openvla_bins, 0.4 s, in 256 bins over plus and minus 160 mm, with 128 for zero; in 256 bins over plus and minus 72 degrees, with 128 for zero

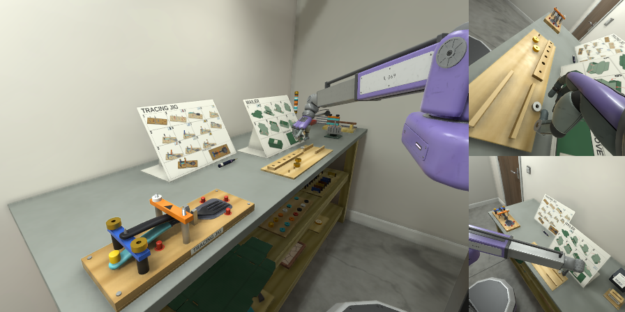R 356 -73 1183, 1 95 32, -76 21 -62, 14, tips 18 25 104, 17 71 105, 7 36 86, -9 31 78, -18 32 70. Base. Camera 358, -1 -95 -32

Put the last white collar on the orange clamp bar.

128 130 129 128 128 128 37 128 128 128 128 128 128 128 128 128 128 128 128 128 128 128 128 128 128
